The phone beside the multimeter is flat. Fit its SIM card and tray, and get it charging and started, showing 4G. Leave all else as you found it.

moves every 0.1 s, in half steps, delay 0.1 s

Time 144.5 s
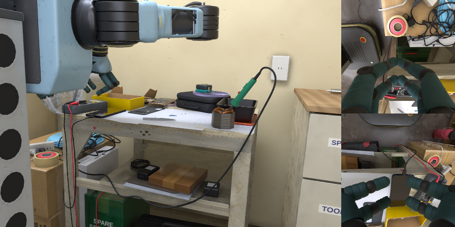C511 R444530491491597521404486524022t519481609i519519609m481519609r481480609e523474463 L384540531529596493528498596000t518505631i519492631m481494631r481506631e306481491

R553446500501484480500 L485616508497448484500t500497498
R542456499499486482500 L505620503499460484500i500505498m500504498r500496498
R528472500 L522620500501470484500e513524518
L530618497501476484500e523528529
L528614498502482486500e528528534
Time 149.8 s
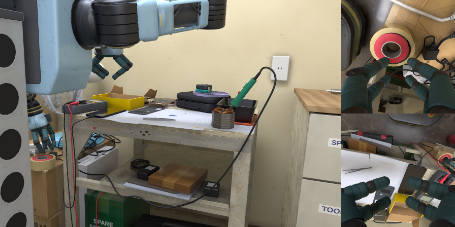C511 R455519491502598520401500512022t519481609i519519609m481519609r481480609e526468458 L385589529525597504483500599033t518525631i519476631m481476631r481524631e314493498

L487504555492500552500r500501500
L485508557492500552500
L485508557492500552500t500499500i500501500m500501500
L486508553494500550500
L488506549493502546500
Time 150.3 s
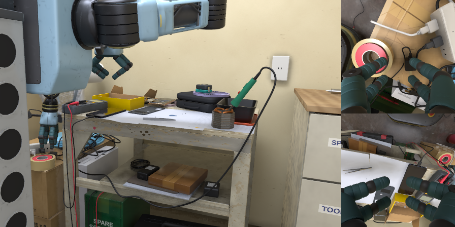C511 R455519491502598520401500512022t519481609i519519609m481519609r481480609e526468458 L381590540488599497483500599038t518527631i519473631m481473631r481527631e332494510

L492504536495502533500
L495502521497500521500
hold
hold
hold
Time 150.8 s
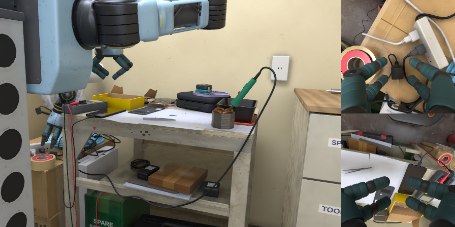C511 R455519491502598520401500512022t519481609i519519609m481519609r481480609e526468458 L379591548466594494483500599036t518526631i519474631m481474631r481527631e345497514

hold
L497512496502498500500
L495526495500494500500
L495538493500492500500
L495540495500492500500
